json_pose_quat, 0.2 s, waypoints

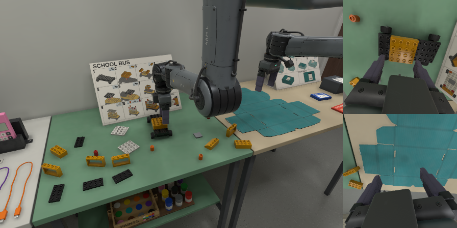R 170 -290 949, 0 0 -100, 0 -100 0, 94. L 356 167 856, 0 0 -100, 90 -43 0, 71. Base. Camera -282 600 1332, 69 -51 -51, -60 -80 0
{"right": {"position": [0.170, -0.290, 0.949], "rotation": [0.000, -1.000, 0.000, 0.000], "gripper": 0.094}, "left": {"position": [0.356, 0.167, 0.856], "rotation": [0.001, 0.846, 0.533, 0.000], "gripper": 0.071}, "base": [0.000, 0.000, 0.000]}

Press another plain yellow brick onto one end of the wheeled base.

{"left": {"position": [0.323, 0.145, 0.864], "rotation": [0.001, 0.899, 0.438, 0.000], "gripper": 0.074}}
